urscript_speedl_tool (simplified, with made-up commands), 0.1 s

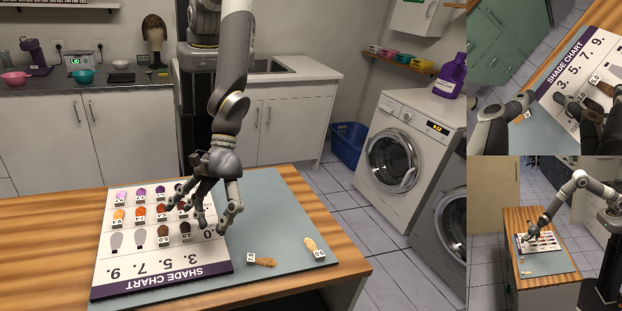R -31 484 476, -11 82 -57, -77 29 57, 33, tips 0 -29 176, 30 125 157, 0 27 178, -30 123 159. Base. Camera 617, 2 53 85, 100 -4 0

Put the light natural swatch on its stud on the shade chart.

speedl(in_tool([-0.037, -0.061, 0.000, -0.17, 0.00, 0.30]), a=5)
rq_move(200)
set_thumb([0.000, 0.000, 0.000])
set_index([0.000, 0.000, 0.000])
set_middle([0.000, 0.000, 0.000])
set_ring([0.000, 0.000, 0.000])
set_base([0.000, 0.000, 0.00])
